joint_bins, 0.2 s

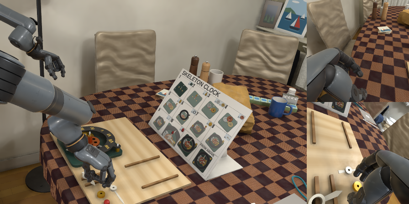R joints 92 109 -126 129 -142 58 -71, 383 -413 58, 0 0 -100, 67 -74 0, 36, tips 17 21 124, 26 73 124, 6 73 124, -13 40 66. L joints 75 94 -82 131 -127 46 -65, 495 167 175, 18 -51 -84, -87 -48 10, 13, tips 16 -26 123, 25 -67 125, 6 -43 74, -13 -40 67. Torso joints 618. Base. Camera -12 -1092 736, 59 68 -44, 79 -61 11

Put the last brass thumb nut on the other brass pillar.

123 136 127 121 122 111 113 95 128 128 128 128 128 128 128 128 128 128 128 128 128 128 128 128 128 128 128 36 128 128 128 128 128 128 128 128 128 128 128 128 128 128 128 128
